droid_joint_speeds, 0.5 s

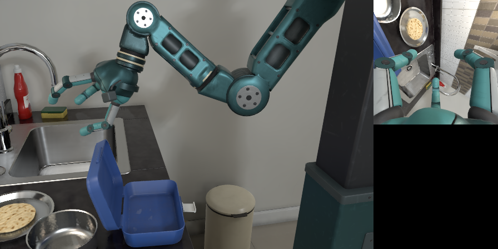R joints -77 24 108 15 -113 26, 180 533 278, 22 79 -58, 51 41 75, 87, tips 0 -52 153, 45 26 153, -45 26 153. Torso joints 801. Camera -542 452 525, 90 -21 -38, -22 -97 2

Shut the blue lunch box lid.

[-0.07, -0.33, 0.25, -0.31, 0.01, -0.70, 0.41, 0.000, 0.000, 0.000, 0.000, 0.000, 0.000, 0.000, 0.000, 0.000, 0.000]
